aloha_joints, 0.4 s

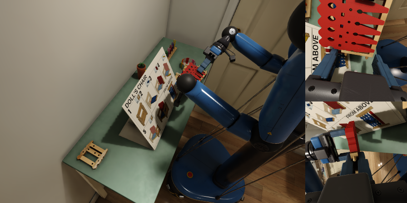R joints -3 -20 126 51 -90 5, 336 -27 207, 13 79 -60, 16 -62 -77, 13. L joints -3 -20 121 38 -88 -89, 344 67 143, 16 -62 -76, -98 0 -21, 74. Torso joints 839. Base. Camera 151 667 784, 34 -52 -79, -79 -61 6
[-0.045, -0.354, 2.116, 0.663, -1.528, -1.549, 0.79, -0.060, -0.350, 2.200, 0.889, -1.563, 0.092, 0.13, 0.839, 0.000, 0.000, 0.000]

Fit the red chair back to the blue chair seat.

[0.006, -0.360, 2.166, 0.674, -1.592, -1.561, 0.79, -0.060, -0.350, 2.201, 0.890, -1.563, 0.092, 0.00, 0.839, 0.000, 0.000, 0.000]
